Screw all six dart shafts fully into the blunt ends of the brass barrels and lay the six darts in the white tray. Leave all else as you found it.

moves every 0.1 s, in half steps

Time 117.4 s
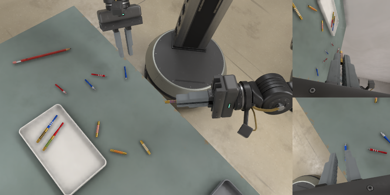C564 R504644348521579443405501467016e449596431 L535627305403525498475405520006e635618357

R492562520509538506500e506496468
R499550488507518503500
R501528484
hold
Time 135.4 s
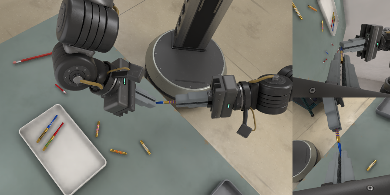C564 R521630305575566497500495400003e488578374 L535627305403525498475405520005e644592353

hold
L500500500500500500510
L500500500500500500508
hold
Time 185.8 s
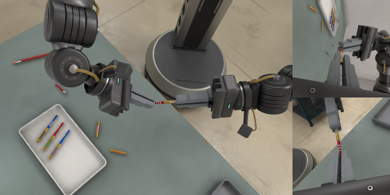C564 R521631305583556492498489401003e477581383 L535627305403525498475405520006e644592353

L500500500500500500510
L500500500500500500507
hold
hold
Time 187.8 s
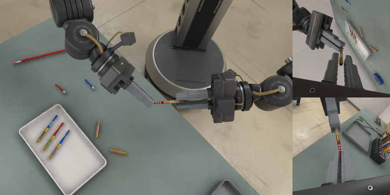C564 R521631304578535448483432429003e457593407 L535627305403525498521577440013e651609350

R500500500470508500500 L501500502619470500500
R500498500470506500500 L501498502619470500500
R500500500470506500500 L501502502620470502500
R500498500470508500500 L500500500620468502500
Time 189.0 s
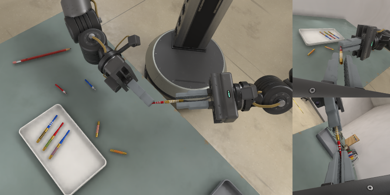C564 R520630304569498427475405480003e455606411 L535627305403525499496490599013e641617354

L503500500500500500487
hold
hold
L500498500
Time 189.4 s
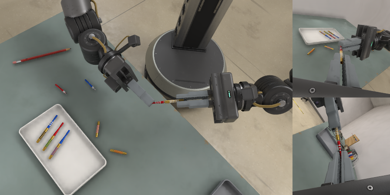C564 R520630304569498427475405480003e455606411 L535627305403525499496490599006e641617354

R501500502503500500500 L498498501493502500500
R503500500513498501500 L498498501456512500500
R503500500523494501500 L500498500411522500500
R503500500529492499500 L500498500383530499500
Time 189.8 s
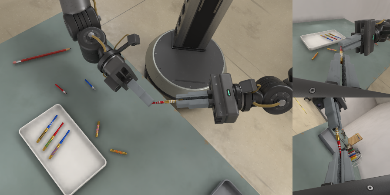C564 R520631304570503429476407472003e454604411 L535627305403525499503517598006e642617354

R503500500530492500500e502468496 L500500500380530498500
R502500499530492500500 L500498500380530498500
R502500499530492500500 L498500501378530499500
R503500500530494500500 L501500502380532498500
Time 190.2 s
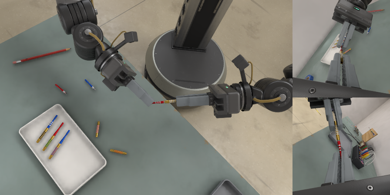C564 R521631304574517435478415453003e455599410 L535627305403525498520582553006e647614352

R503498500530494500500 L500500503380532498500
R502498499530494500500 L498498501380532498500
R502498499530492500500 L498500501380530498500
R502500499530492500500 L500500500380530498500
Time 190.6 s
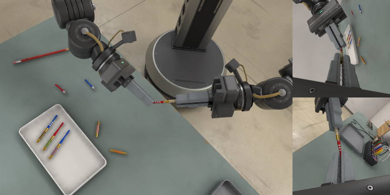C564 R520631305576529442481424438003e456594408 L535627305403525499525595483006e650610351

R503500500529492499500 L500500500380530498500
R503498500529494499500 L500500500380532498500
R502498499530494500500 L500500500380532498500
R502498499530492500500 L500500500380532498500
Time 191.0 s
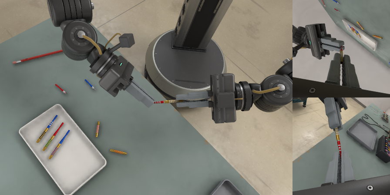C564 R521631305579541454485440421003e459590403 L535627305403525498512543410006e651605350

R502498499529492499500 L500500500380530498500
R503498500529492499500 L500500500379532497500
R503498500529492499500 L500502500379532497500
R503500500530492500500 L500502500380532498500
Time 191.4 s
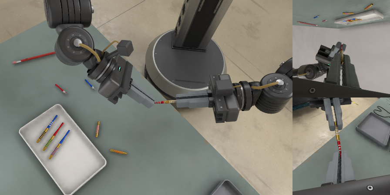C564 R521631305581549468490457410003e464586397 L535627305403525498492464407006e651599350

R503500500530492500500 L500502500378532499500
R503498500530492500500 L500500500378532499500e479474508
R503498500529492499500 L500500500380530498500
R501498502529492499500 L500500500380530498500
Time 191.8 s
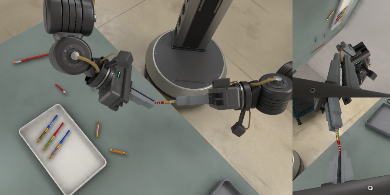C564 R521631305582554481494474404003e471582389 L535627305403525498479413456006e647594351

R501500502529494499500 L500500500387530498500
R502500499519496499500 L499500498424520498500
R502500499 L499500498467510499500
L498500501
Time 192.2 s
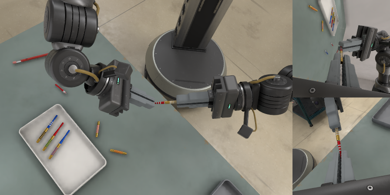C564 R521631305583556492498490401003e477581383 L535627305403525499475405520006e644592353

L498500501500500500500
hold
L500500500500500500510
L500500500500500500507
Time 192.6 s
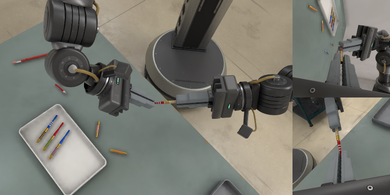C564 R521631305583556492498489401003e477581383 L535627305403525499475405520006e644592353

hold
hold
R500500500496500501500 L500498500524492500500
R500500500486504501500 L500498500567482501500
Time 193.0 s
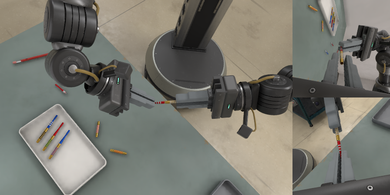C564 R521631305583556492498489401003e476581383 L535627305403525498475405516013e644592353

R500500500476506500500 L501498502604472501500
R498498501472508498500 L501500502618470503500
R500498500472508498500 L501500502620468502500
R500498500473508500500 L500500500620470502500
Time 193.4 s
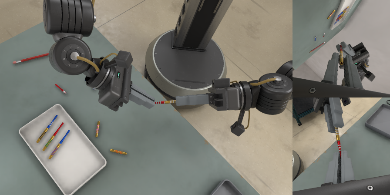C564 R521631305582553479493472404003e469583391 L535627305403525498481420443013e648596351

R500498500473506500500 L501500502620470502500
R500498500470506500500 L500500500622468501500
R501500502472508498500 L502498499619468500500
R500500500473508500500 L500498500622468501500
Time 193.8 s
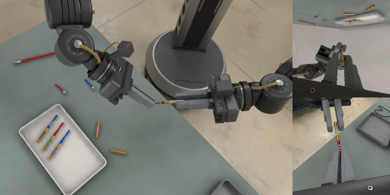C564 R521631305581548465489454412003e463587398 L535627305403525498498487401013e651600350

R500498500473508500500 L501500502620468502500
R500498500473506500500 L501500502620470502500
R501500502472506498500 L502500499620470502500
R498500501472508498500 L500498500620470502500
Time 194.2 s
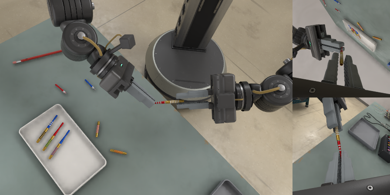C564 R521631305579540454485439422003e459591403 L535627305403525499517562424013e651606350

R500500500472508498500 L498500501622468501500
R500498500473508500500 L498500501622468501500
R500500500473506500500 L500500500619470500500
R500500500473506500500 L502500499622470501500
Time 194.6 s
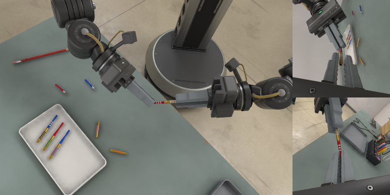C564 R521631304576530443481426436003e456595408 L535627305403525498525597497013e649611351

R500500500472508498500 L500498500620468502500
R500498500472508498500e494514512 L500500503622468501500
R500498500472508498500 L501500502622468501500
R500498500473508500500 L502498499622470501500
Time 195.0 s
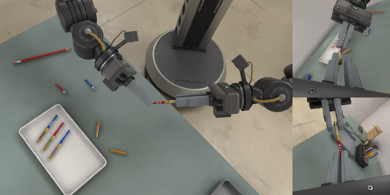C564 R521630304574518435478415452003e455598410 L535627305403525498516567572013e645615353

R501502502473508500500 L500500500620470502500
R500500500472506498500 L500498500620470502500
R500500500470506500500 L500500503622470501500
R500498500470506500500 L500500500622468501500
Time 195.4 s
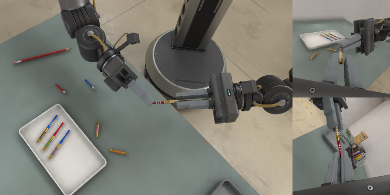C564 R521631304571505429476408469003e455603411 L535627305403525498497493600013e641617354

R501498502477506499500 L500500500594476501500
L500500500554486500500
L501498502
hold
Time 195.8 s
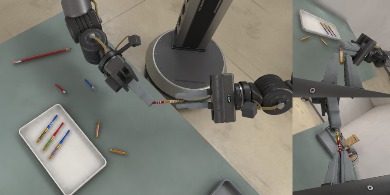C564 R521630304569498427475405479003e455606411 L534627305403525499486451586013e638618355

L503500500498500501487
L502500499
hold
R500500500
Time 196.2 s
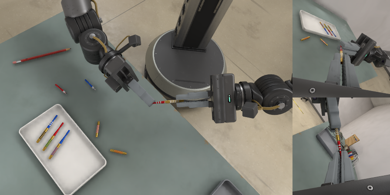C564 R521630304569498427475405479003e455606411 L535627305403525499486451586005e638618355

hold
hold
R500500500506498501500 L500498500476506500500
R500500500516496501500 L500498500433518499500
R501500502523494501500 L500498500396526499500
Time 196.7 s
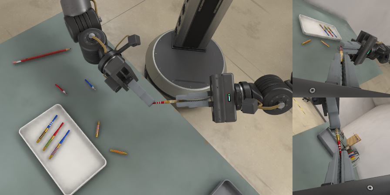C564 R521630304570501428475406475003e455605411 L535627305403525498490468594005e639618355

R501500502527494500500 L501498502380530498500e532492486
R503500500528494502500 L501498502380530498500
R503500500528492502500 L501498502380532498500
R502500499528492502500 L501500502380532498500
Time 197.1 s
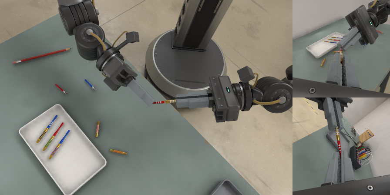C564 R521630305572513432477412459003e455600411 L535627305403525498507537593006e645616353

R500500500527494500500 L500500500380530498500
R500500500527494500500 L500500500380530498500
R502500499527494500500 L501498502380532498500
R502500499527494500500 L501500502380530498500
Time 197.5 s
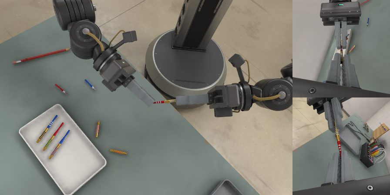C564 R521631305576526441480422441003e456596409 L535627305403525498524594524006e648612351

R502500499527494500500 L500500500380530498500
R500500500527494500500 L500500500380532498500
R502498499527494500500 L500498500380532498500
R500500500528494502500 L501500502380532498500
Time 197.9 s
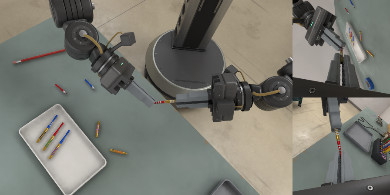C564 R521631305579537450484434426003e458592405 L535627305403525499522580445006e651607350

R500500500528494502500 L501500502378530499500
R502498499527494500500 L501500502380532498500
R502500499527494500500 L500500500380532498500
R500498500527494500500 L500500500380532498500
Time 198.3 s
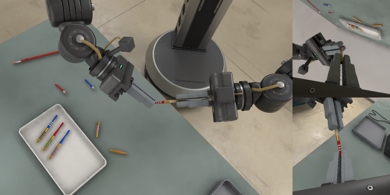C564 R521631305580546462488449415003e462588399 L535627305403525498506514401006e651602350

R500498500527494500500 L500500500378532499500
R503498500527494500500 L503500500380532498500
R503498500528494497500 L503500500379532497500
R501500502529494499500 L500502500380532498500
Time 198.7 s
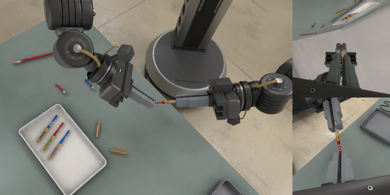C564 R521631305581552474492466406003e467584393 L535627305403525498485437423006e650597351

R500500500527492500500 L500502500380532498500
R500500500527492500500 L500502500380532498500
R503498500526492498500 L502498499380530498500
R501500502522496499500 L500500500404524498500
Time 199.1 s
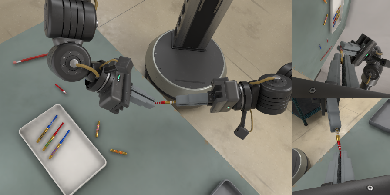C564 R521631305582556488497484401003e475582385 L535627305403525498475403496006e646593352

L500500500447514499500
R500500500504498499500 L500500500
hold
hold
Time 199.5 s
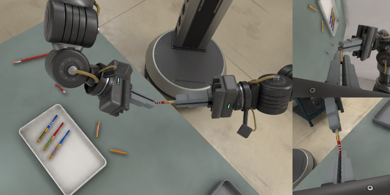C564 R521631305583556493498490401003e477581382 L535627305403525498475405520006e644592353

hold
hold
L500498500500500500510
L500500500500500500507
hold
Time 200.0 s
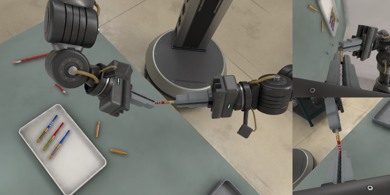C564 R521631305583556493498490401003e477581382 L535627305403525499475405520006e644592353

hold
R501500502493502500500 L501498502523494501500
R501500502483506500500 L501498502567482501500
R500498500473508500500 L501498502604472501500
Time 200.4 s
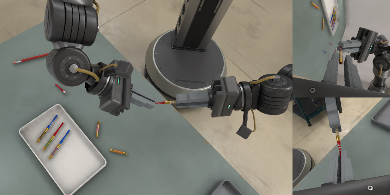C564 R521631305582555489497485401003e475582385 L535627305403525498475403502013e645593352

R498498501470508500500 L500500503620470502500
R500498500470508500500 L500500500620468502500
R500500500470508500500 L502500499620468502500
R500500500470508500500 L500498500620468502500
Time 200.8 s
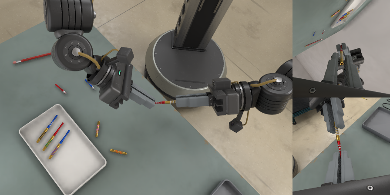C564 R521631305582552474492466406003e467585393 L535627305403525498484433428013e649597351

R500498500470508500500 L501500502623470502500
R500498500470508500500 L500500500620468502500
R500498500470508500500 L502500499620468502500
R501498502470508500500 L500498500620468502500
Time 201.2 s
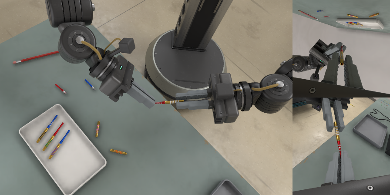C564 R521631304580545460487448416003e461589400 L535627305403525498504507400013e651602350

R501498502469508498500e479518532 L501498502622470501500
R500498500469508498500 L501500502622470501500
R500500500470506500500 L500500500620470502500e494522502
R500500500470506500500 L500500500619468500500
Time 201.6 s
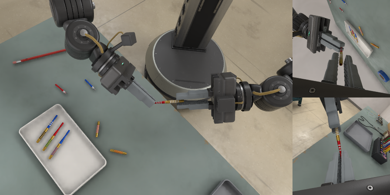C564 R521631305578535448483432429003e458593406 L535627305403525499521577439013e651608350

R500500500470508500500 L498498501619468500500
R498500501470508500500 L500500500620470502500
R500500500470508500500 L500500500620470502500
R500498500470508500500 L502500499620470502500
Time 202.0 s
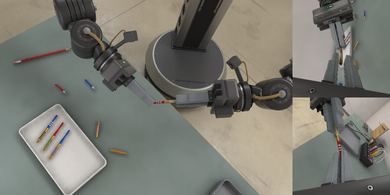C564 R521631304575523438480419445003e455597410 L535627305403525498524595518013e648612351

R503498500470508500500 L501498502622468501500
R498498501469508498500 L501500502622468501500
R500500500469508498500 L500500500619470500500
R500500500470508500500 L498500501620470502500
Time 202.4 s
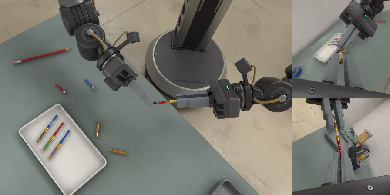C564 R521630304571509431477410464003e454602411 L535627305403525498512551585013e645616353

R500500500470508500500 L500500500622470501500
R501500502476506500500 L501500502597476501500
L501498502552486500500
hold
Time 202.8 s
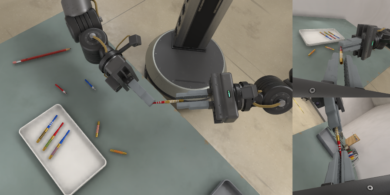C564 R521631305568498427476405479003e455606411 L535627305403525498496490599013e641618354

L500498500
L502500499498500501487
hold
hold
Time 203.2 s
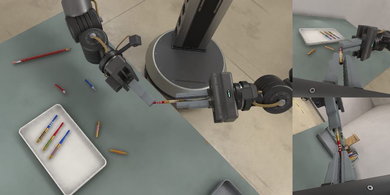C564 R521631305568498427476405479003e455606411 L535627305403525498495490599006e641618354

hold
hold
hold
R500500500504498499500 L500498500477508499500
R500500500516496498500 L500498500433518499500
